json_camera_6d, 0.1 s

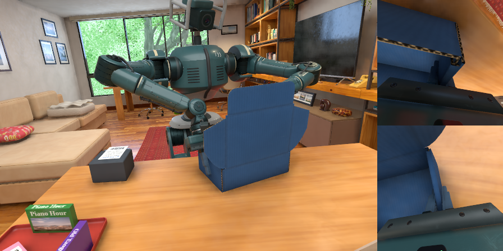R 72 145 688, 24 96 -16, -93 18 -32, 10. L 300 113 774, 22 97 -12, 93 -17 33, 9. Base. Camera 377, -7 -96 -29
{"right": {"position": [0.072, 0.145, 0.688], "rotation": [0.282, -0.223, -0.933, -0.930, 0.177, -0.324], "gripper": 0.010}, "left": {"position": [0.300, 0.113, 0.774], "rotation": [-0.302, 0.182, 0.936, 0.929, -0.166, 0.332], "gripper": 0.009}, "base": [0.000, 0.000, 0.000]}

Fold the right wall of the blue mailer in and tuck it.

{"right": {"position": [0.074, 0.160, 0.692], "rotation": [0.293, -0.215, -0.932, -0.926, 0.178, -0.332], "gripper": 0.008}, "left": {"position": [0.302, 0.123, 0.779], "rotation": [-0.303, 0.189, 0.934, 0.927, -0.167, 0.335], "gripper": 0.000}, "base": [0.000, 0.000, 0.000]}
